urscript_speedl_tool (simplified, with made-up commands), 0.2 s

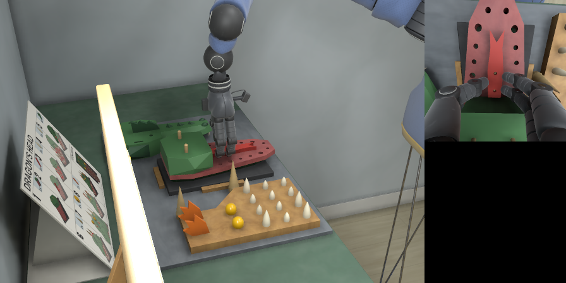R 3 726 1261, 1 100 -1, 25 -1 -97, 25, tips 0 -25 176, 15 23 177, -15 23 177. Base. Camera 809, -2 49 87, 100 3 0

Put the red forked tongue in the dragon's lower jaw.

speedl(in_tool([0.000, 0.000, 0.000, 0.00, 0.00, 0.00]), a=5)
rq_move(205)
set_thumb([0.000, -0.064, 0.017])
set_index([0.000, 0.048, 0.012])
set_middle([0.000, 0.052, 0.012])
set_base([0.000, 0.000, 0.00])
